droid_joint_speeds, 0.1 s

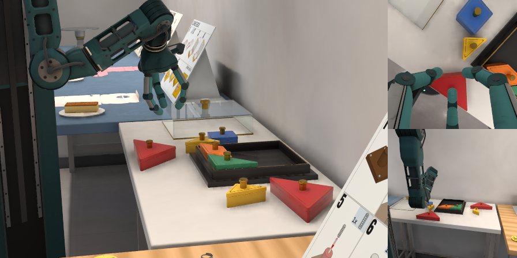R joints -58 -4 125 46 -109 99, 167 288 124, 5 19 -98, 91 -41 -3, 40, tips 0 -29 153, 24 14 153, -25 14 153. Torso joints 811. Base. Camera 1344 -767 439, -70 68 -23, 70 71 -2

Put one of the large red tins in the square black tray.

[-0.02, 0.00, 0.01, -0.01, 0.01, 0.01, 0.73, 0.000, 0.000, 0.000, 0.000, 0.000, 0.000, 0.000, 0.000, 0.000, 0.000, 0.103, 0.000, 0.01]
